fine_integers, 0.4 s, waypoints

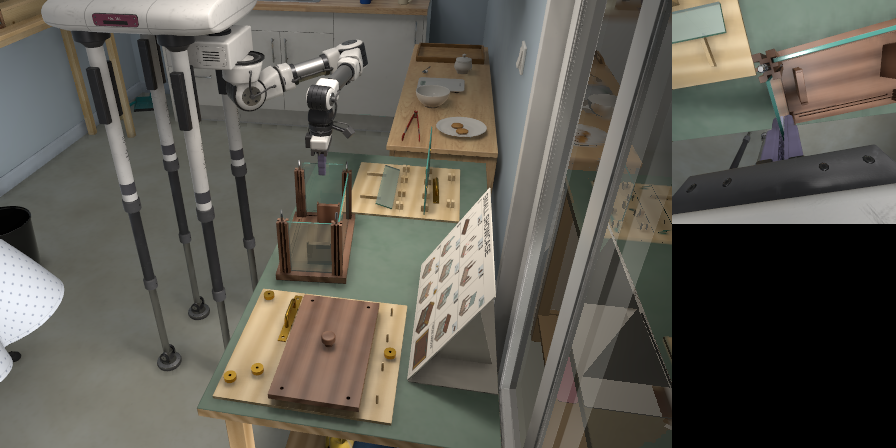R 520 -173 184, 0 1 -100, 9 -100 -1, 3. Base. Camera 873 -1618 965, -18 82 -55, 98 20 -1
51960,-17273,18425,-31316,-1371,49,345,0,0,0

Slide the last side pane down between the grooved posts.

51977,-17269,17129,-31339,-1402,-66,45,1,-1,0
